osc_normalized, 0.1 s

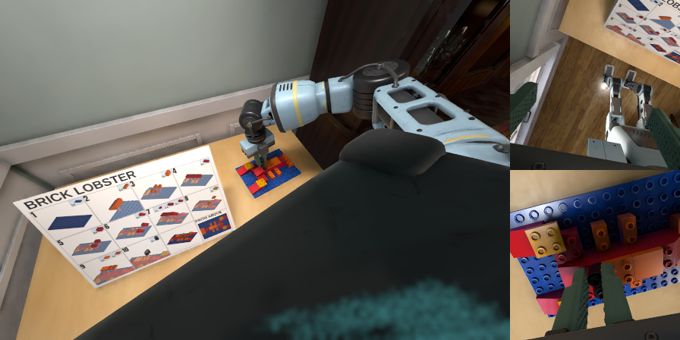R 491 -312 71, -12 -11 -99, -7 -99 11, 14. L 371 333 633, 0 0 -100, 0 -100 0, 110. Base. Head -35 54. Camera 149 -42 612, 48 -34 -81, -58 -82 0

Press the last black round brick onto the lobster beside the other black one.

[-0.007, -0.006, -0.021, 0.046, -0.069, 0.000, 1.00, 0.000, 0.000, 0.000, 0.000, 0.000, 0.000, -1.00, 0.000, 0.000, 0.000, 0.000, 0.000]
